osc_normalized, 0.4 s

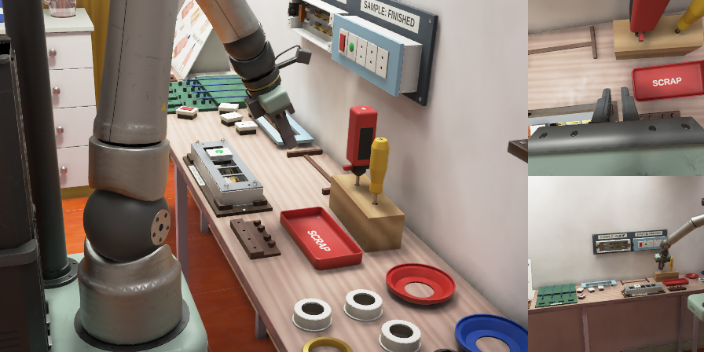R 387 305 155, 43 1 -90, -2 -100 -2, 15. Base. Camera -53 -848 619, 29 87 -40, 95 -31 3

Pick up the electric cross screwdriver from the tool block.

[0.411, -0.283, 0.165, -0.023, 0.176, -0.037, -0.18, 0.000, 0.000, 0.000]
